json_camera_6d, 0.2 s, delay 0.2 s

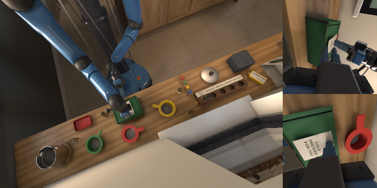R -89 134 861, 17 43 89, 35 81 -46, 0. L -118 16 885, 36 93 12, 5 11 -99, 12. Base. Camera 1741, -10 -28 -95
{"right": {"position": [-0.089, 0.134, 0.861], "rotation": [0.920, -0.393, 0.013, 0.354, 0.813, -0.462], "gripper": 0.000}, "left": {"position": [-0.118, 0.016, 0.885], "rotation": [0.932, -0.363, 0.011, 0.054, 0.110, -0.992], "gripper": 0.012}, "base": [0.000, 0.000, 0.000]}

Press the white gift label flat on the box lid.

{"right": {"position": [-0.090, 0.131, 0.855], "rotation": [0.920, -0.392, 0.014, 0.354, 0.814, -0.460], "gripper": 0.000}, "left": {"position": [-0.051, -0.041, 0.879], "rotation": [0.962, -0.273, -0.016, 0.008, 0.089, -0.996], "gripper": 0.081}, "base": [0.000, 0.000, 0.000]}
